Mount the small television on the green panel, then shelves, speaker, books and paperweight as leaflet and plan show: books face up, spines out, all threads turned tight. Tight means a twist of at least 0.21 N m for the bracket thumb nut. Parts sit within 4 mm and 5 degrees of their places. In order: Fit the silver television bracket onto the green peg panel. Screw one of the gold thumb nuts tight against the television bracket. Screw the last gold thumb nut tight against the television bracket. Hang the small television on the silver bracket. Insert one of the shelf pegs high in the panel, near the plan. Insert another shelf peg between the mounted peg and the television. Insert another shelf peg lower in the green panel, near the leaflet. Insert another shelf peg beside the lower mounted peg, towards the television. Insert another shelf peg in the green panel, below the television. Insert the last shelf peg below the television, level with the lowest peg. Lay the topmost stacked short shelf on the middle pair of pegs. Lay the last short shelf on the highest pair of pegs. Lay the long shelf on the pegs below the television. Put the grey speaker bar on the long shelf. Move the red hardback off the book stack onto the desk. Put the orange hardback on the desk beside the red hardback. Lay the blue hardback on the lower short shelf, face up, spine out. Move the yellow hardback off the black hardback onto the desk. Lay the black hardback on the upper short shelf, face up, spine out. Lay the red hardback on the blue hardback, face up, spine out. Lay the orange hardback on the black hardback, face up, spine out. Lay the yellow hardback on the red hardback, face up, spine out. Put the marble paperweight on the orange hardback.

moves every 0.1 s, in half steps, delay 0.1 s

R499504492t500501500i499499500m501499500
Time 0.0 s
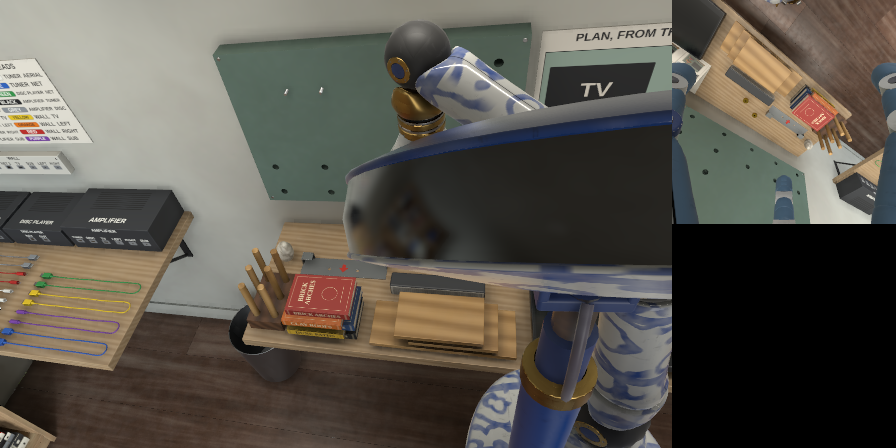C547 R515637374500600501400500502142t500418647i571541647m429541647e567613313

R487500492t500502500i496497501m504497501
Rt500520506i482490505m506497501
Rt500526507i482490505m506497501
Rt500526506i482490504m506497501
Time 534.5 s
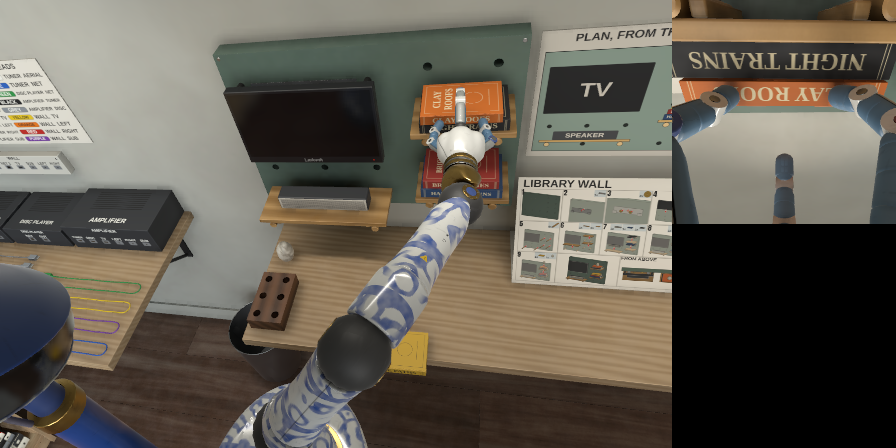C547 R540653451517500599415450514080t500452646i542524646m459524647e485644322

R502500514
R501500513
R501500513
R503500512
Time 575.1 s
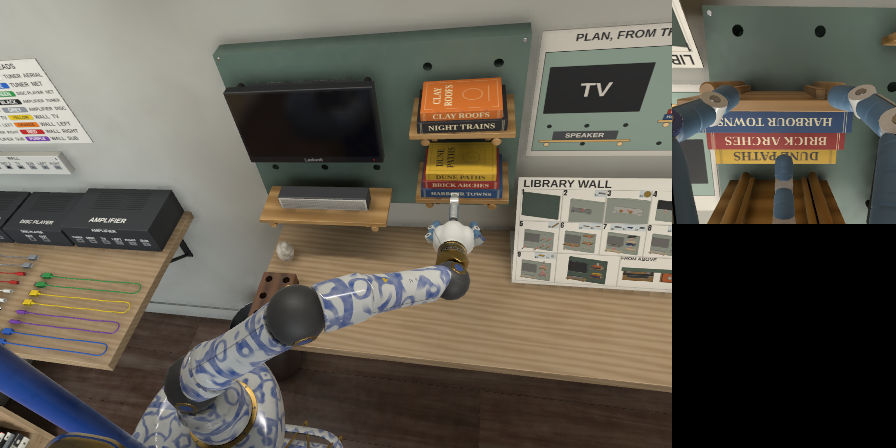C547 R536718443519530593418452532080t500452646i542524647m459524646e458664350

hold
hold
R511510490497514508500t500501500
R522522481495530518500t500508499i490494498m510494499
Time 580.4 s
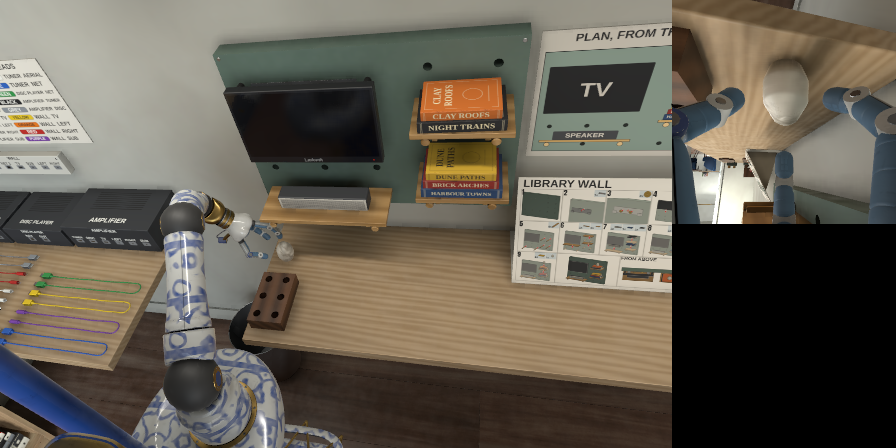C547 R399779491559581501539471587072t500456647i538522647m462522647e385682427

R526538503500500504500
R524536500
R522532499e516516506
R516526501e511514504
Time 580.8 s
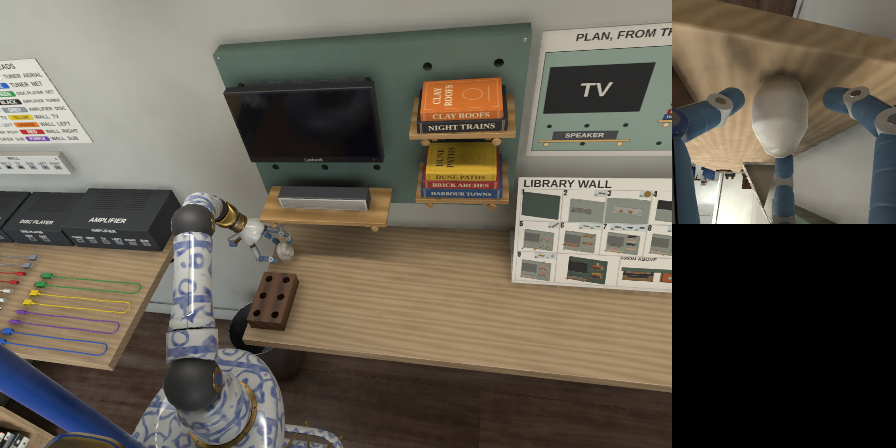C547 R405788492556583500541473587072t500456647i538522647m462522647e389687429

R509514500e508508503
R504504498
hold
hold
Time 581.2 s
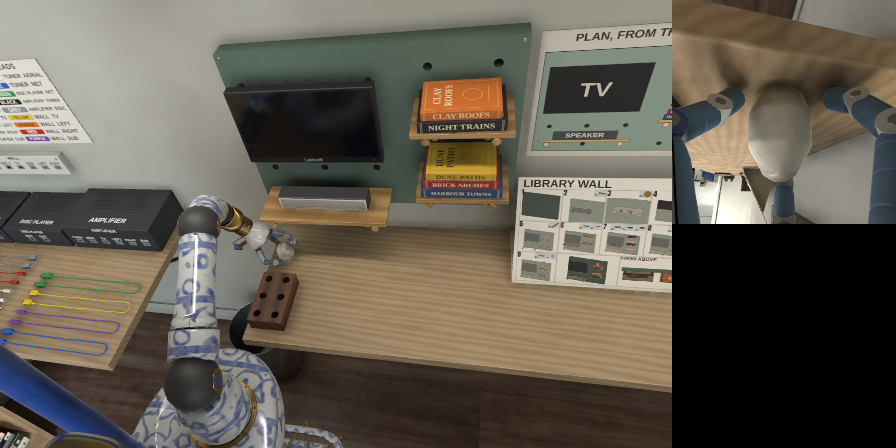C547 R407791492556583500541472587072t500456647i538522647m462522647e391689430

Rt500503500i497499500m503498500
Rt500505500i495497500m504497500
Rt500505500m504497500
Rt500505500i495497500m505497500
Rt500506500i495497500m505497500
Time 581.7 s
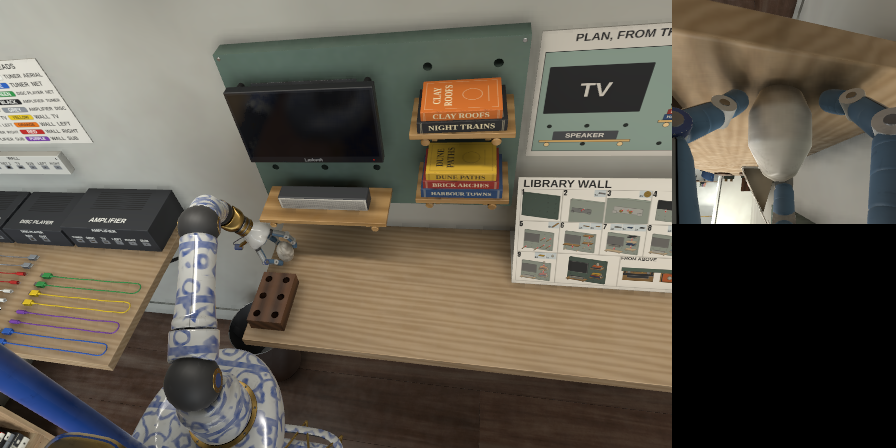C547 R407791492556583501540472587064t500460647i534520647m465520647e391689430

Rt500506500i495497500m505497500
Rt500506500i495497500m502499500
Rt500500499i495497500m500500499
Ri495497499
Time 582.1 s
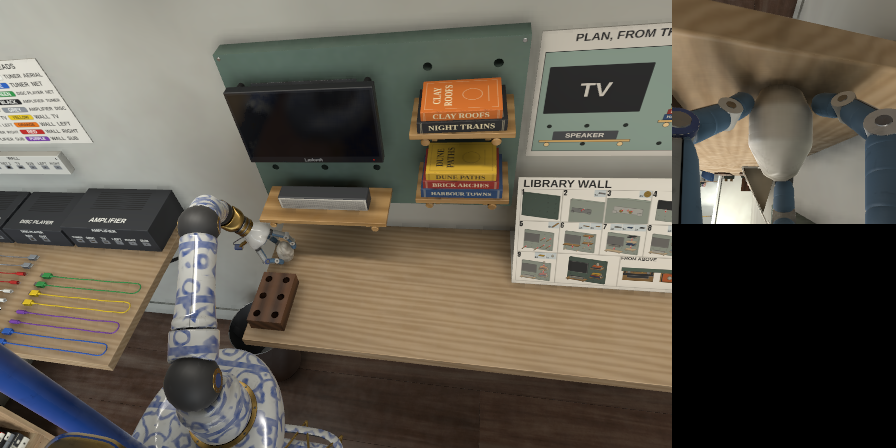C547 R407791492556583501540472587054t500465647i529517647m469518647e391689430

Rt500503499i499499499m502498499
Rt500510498i493496497m510494498
Rt500516496i486492494m517490495
Rt500518494i480489491m521488492
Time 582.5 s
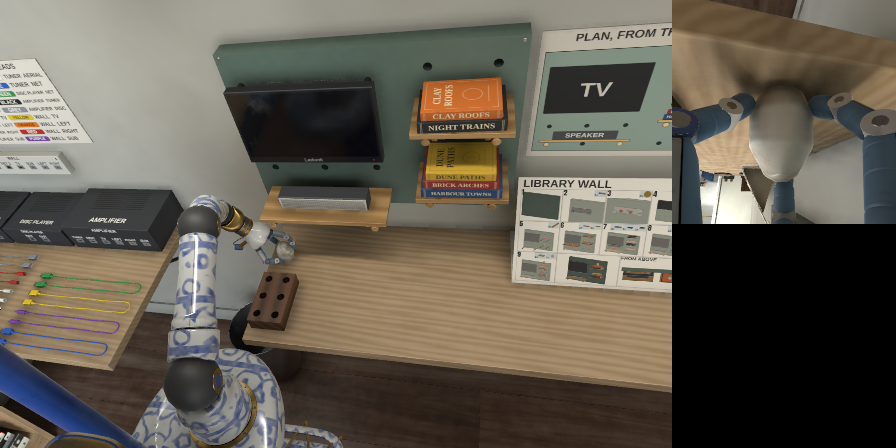C547 R407792492556583501540472587051t500466647i527515646m470518646e391689430

hold
Ri481489492m519487493
Rm518487493
hold
R497494499
R491476500
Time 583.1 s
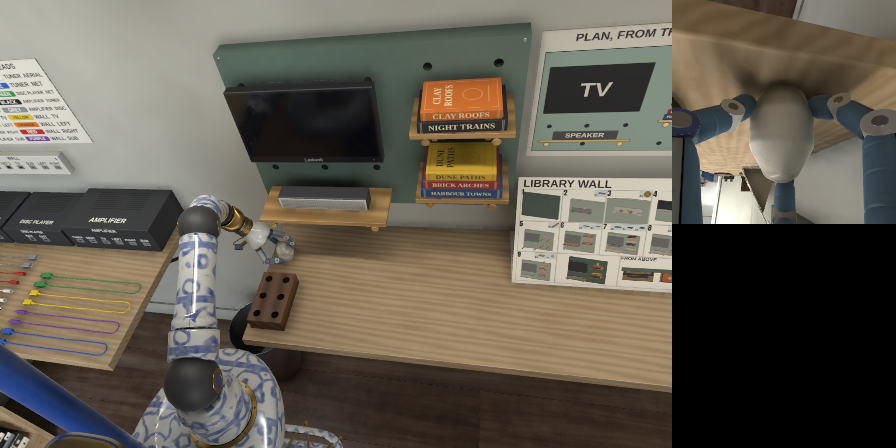C547 R407792492556583501540472587049t500467646i526515646m471518646e391689430

R481456498
R466440489
R453430480
R450430459
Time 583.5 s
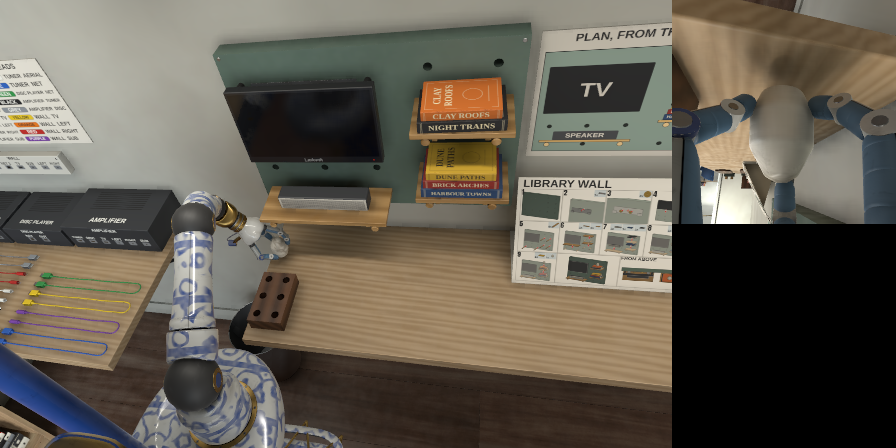C547 R403784491556583501540472587049t500467646i526515646m471518646e389683428

R452438440
R466452421
R476462410
R481468407e501440451
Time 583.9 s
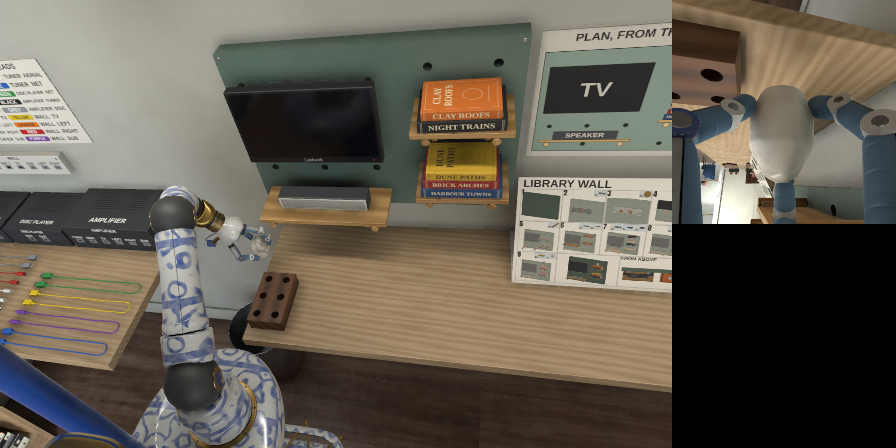C547 R393771479556583501540472587049t500467646i526515646m471518646e385668419

R483472411
R485476421
R487480433
R488484446
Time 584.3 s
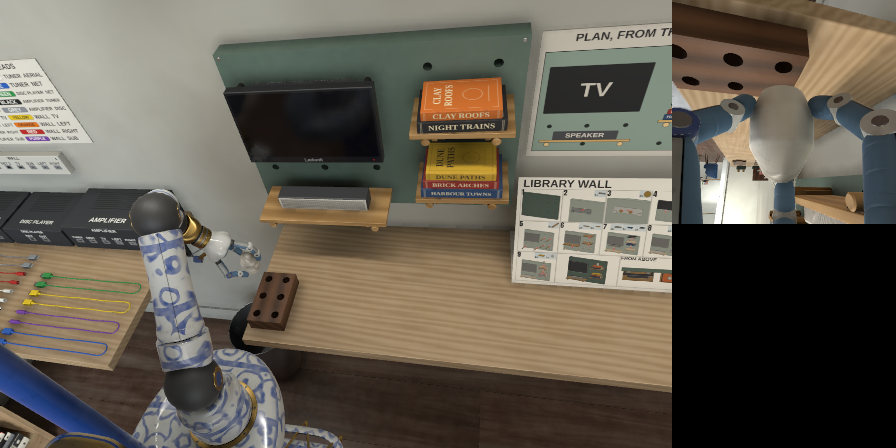C547 R390765460556583502540471587049t500467646i526515646m471518646e385656408

R492486460
R496492478
R498496492
Rm517486493
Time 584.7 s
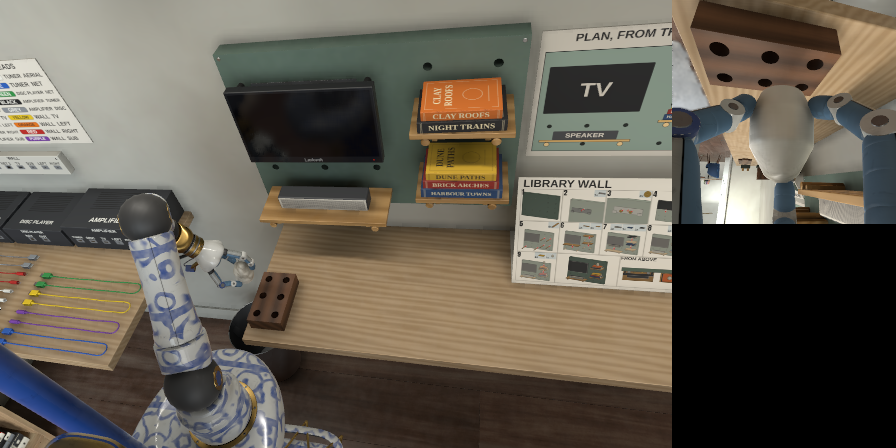C547 R388762451556583501540472587049t500467646i526515646m471518646e384652403

hold
R500498500
R500490500e503492501
R500476500e503478501
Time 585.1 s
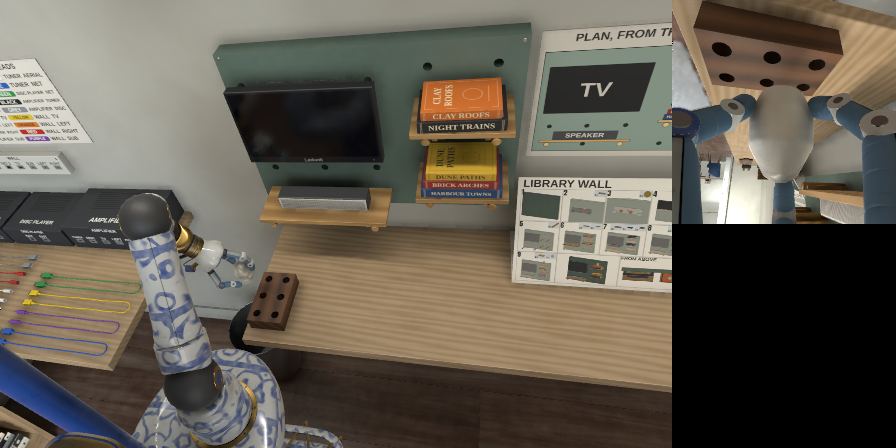C547 R388762451556583501540472587049t500466646i526515646m470517646e384652403

R500462500e502464499
R500452500e500456496
R500448500e502454495
R500454500e501456497
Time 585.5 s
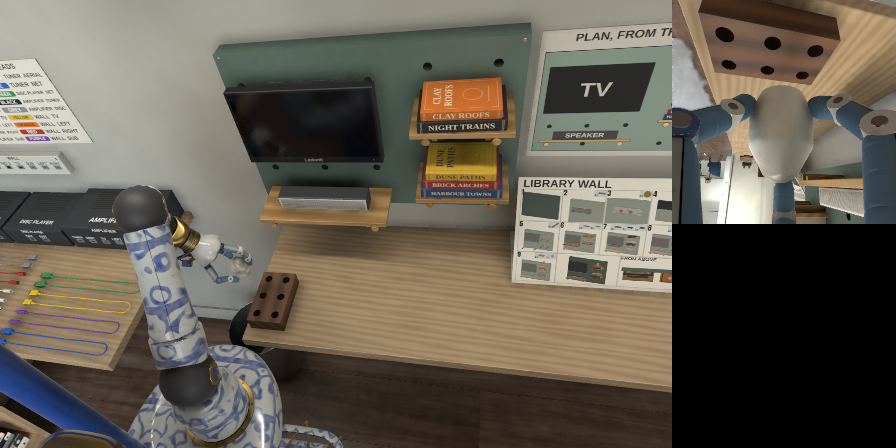C547 R388755451556583501540472587049t500466646i526515646m470517646e385645402

R500456500e499458498
R497458499e500458500
R497458499e500458500
R500458500e500458500
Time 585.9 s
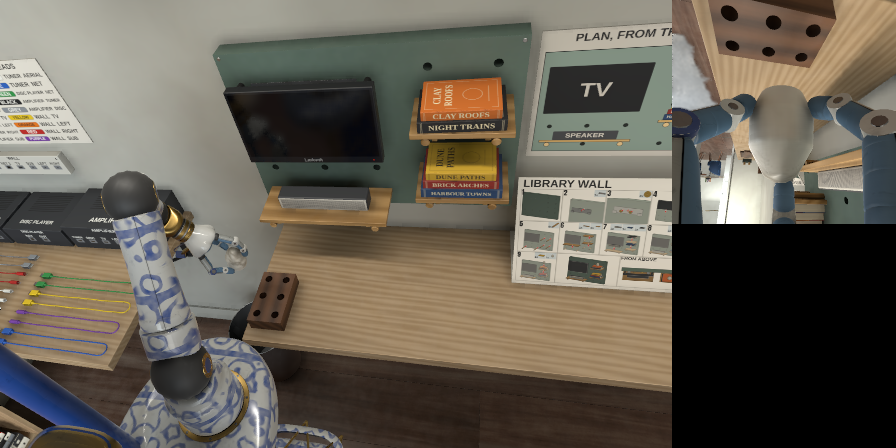C547 R388745451556583501540472587049t500466646i526515646m470517646e385635402

R500456500e500458500
R500460500i482488492m518487493e501460502
R500472500e499466507
hold
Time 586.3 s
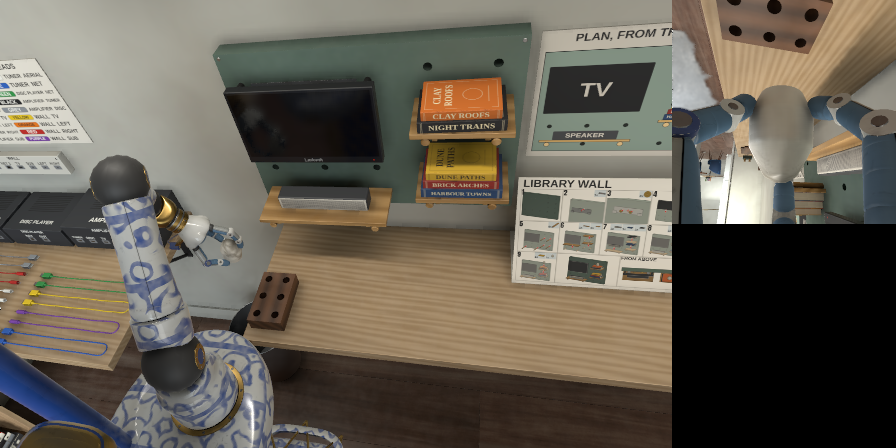C547 R388736451556583501540472587049t500466646i526515646m470517646e385626402

hold
hold
hold
hold
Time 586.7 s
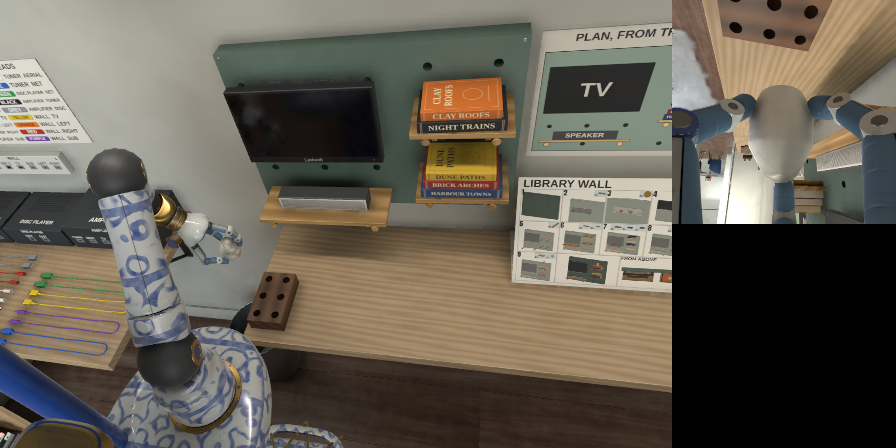C547 R388735451556583501540472587049t500466646i526515646m471517646e385624403

hold
B500497500
B501491500
B501485500
B501479500
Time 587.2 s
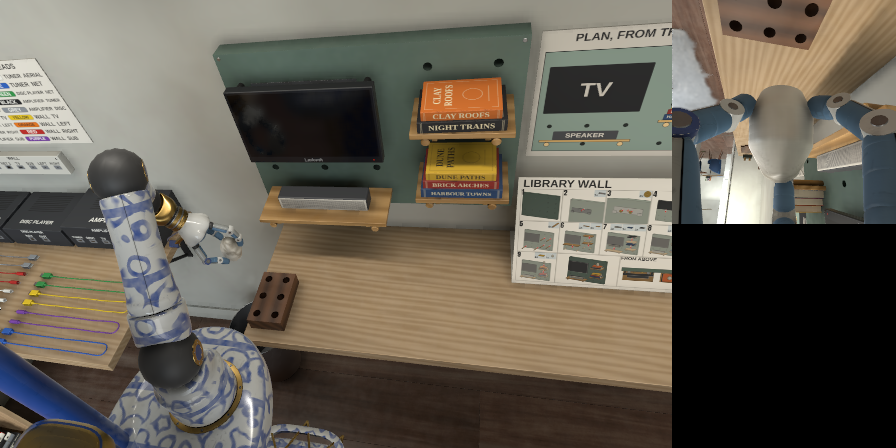C547 R389735451556583501540472587049t500466646i526515646m471517646e387624403

B501473500
B502467500
B502461500
B502455501
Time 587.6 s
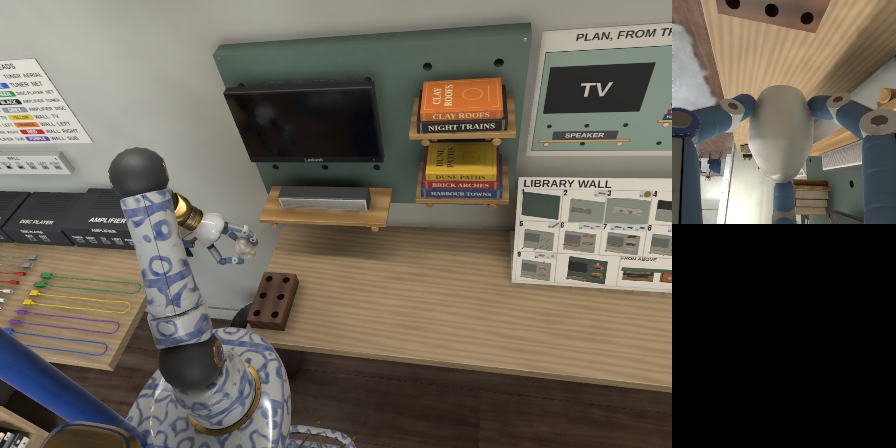C547 R401735449556583501540472587049t500466646i526515646m471517646e398624401

B502451501
B503447500
B503443500
B503440500
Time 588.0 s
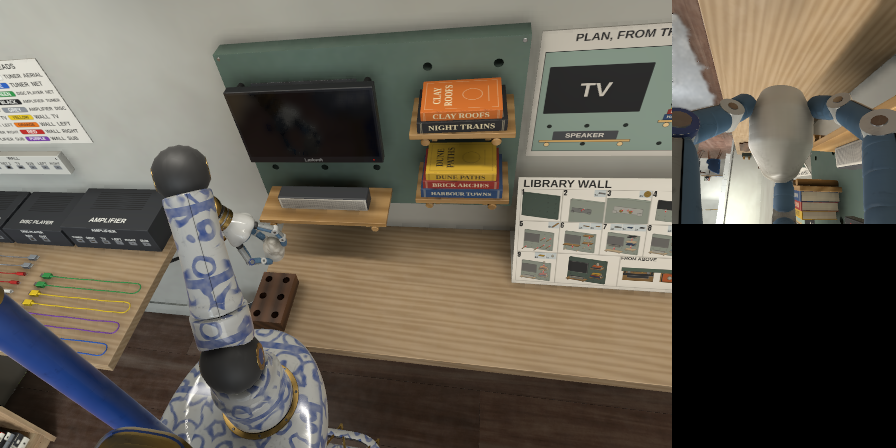C547 R422735446556583501540472587049t500466646i526515646m471517646e419624398

B503438500
B503436500
B503434500
B503433501
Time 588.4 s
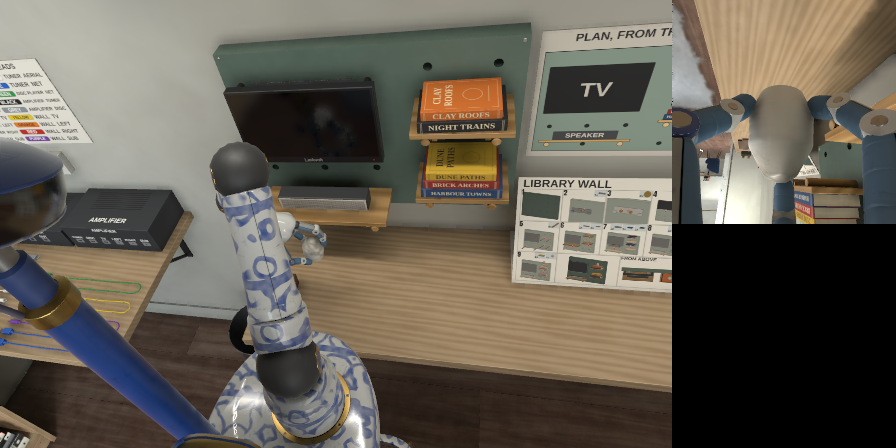C547 R448735443556583501540472587049t500466646i526515646m471517646e445624395

B503434501
B503434500
B503435500
B503437500
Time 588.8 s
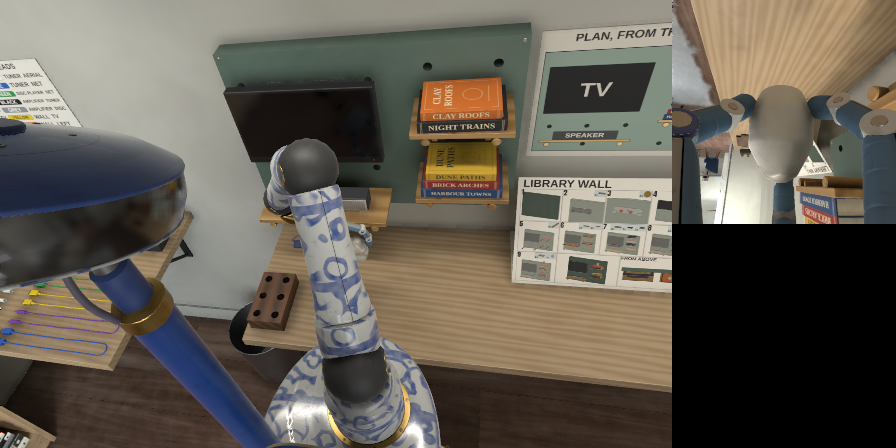C547 R477735438556583501540472587049t500466646i526515646m471517646e474624390

B503440500
B503442501
B503446501
B503450500
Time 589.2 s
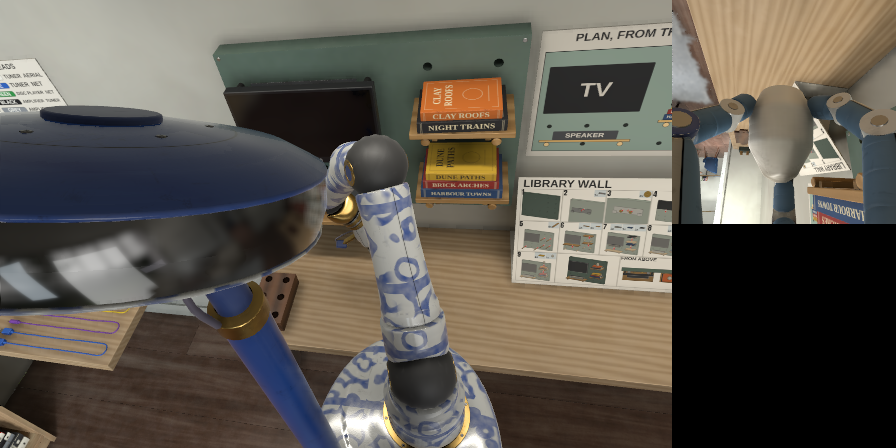C547 R503735435556583501540472587049t500466646i526515646m471517646e500624387

B502455500
B502460500
B502465500
Ri483487492m517486493 B501470500
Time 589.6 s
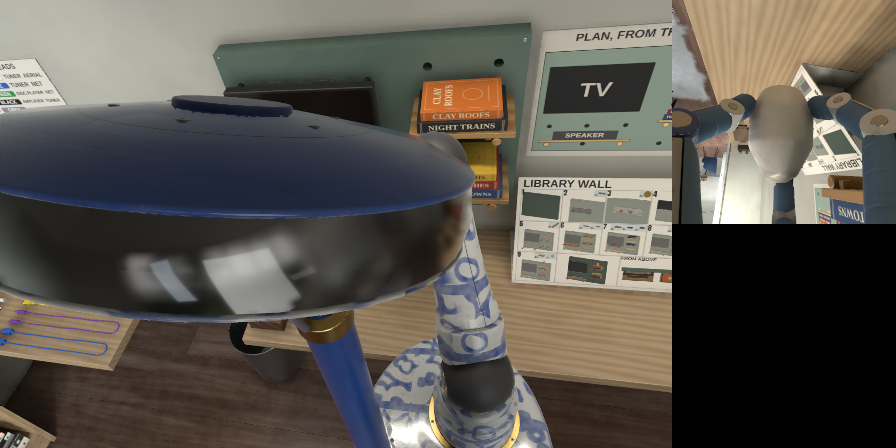C547 R523735432556583501540472587049t500466646i526515646m471517646e520624384

B501477500
B501483500
B501489500
hold
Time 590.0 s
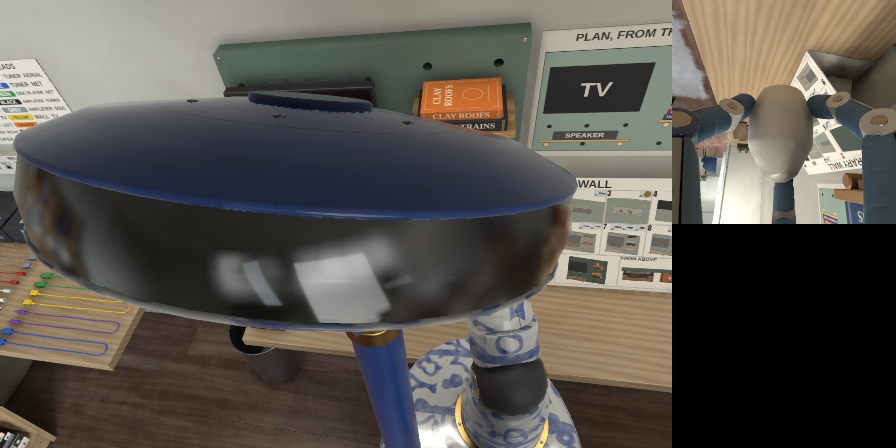C547 R533735431556583501540472587049t500466646i526514646m471517646e531624383

hold
hold
R507472506497496499500
R515444513494490501500
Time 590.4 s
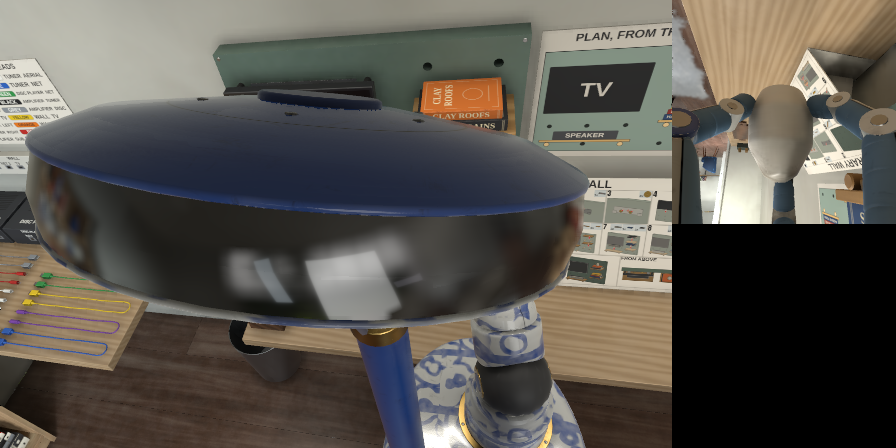C547 R534735431556583501540472587049t500466646i527514646m471517646e532624382

R515420517491486500500
R516406521491484500500
R514396520491482500500
R510392517494480501500i482489492m516486493
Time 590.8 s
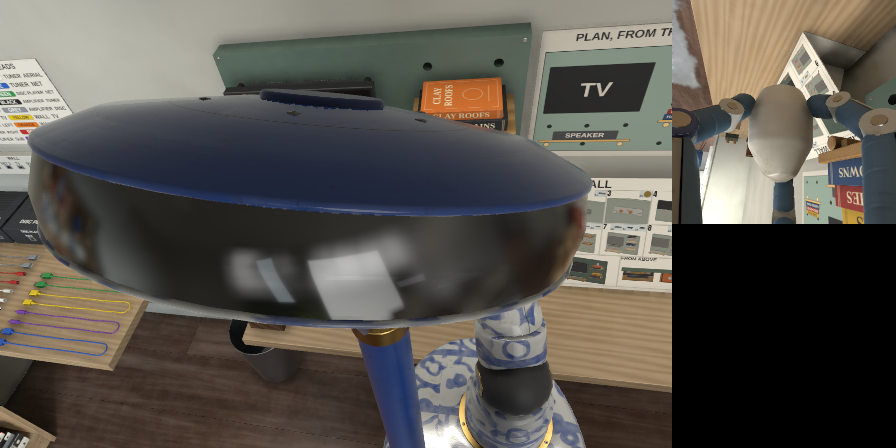C547 R537719434555583502531477592049t500466646i527514646m471517646e535619375

R503390516496476502500
R499390516496476502500
R496390515497476499500
R493392514497474499500
